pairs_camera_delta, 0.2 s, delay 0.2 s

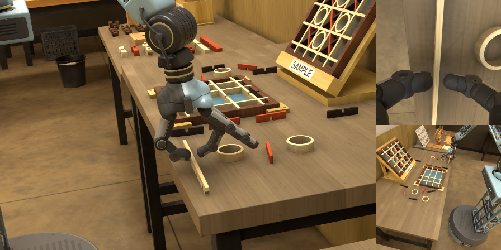R 14 68 1230, 17 92 35, 97 -22 11, 13, tips 0 -19 158, 30 122 159, 0 17 160, -30 125 157. Camera 508, -9 -94 -34

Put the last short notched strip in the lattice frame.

position x=+1 y=+10 z=+4 grip=-13 thumb thumb_x=+0 thumb_y=+7 thumb_z=+0 index index_x=+0 index_y=+3 index_z=-3 middle middle_x=+0 middle_y=-8 middle_z=+0 ring ring_x=+0 ring_y=+0 ring_z=+0
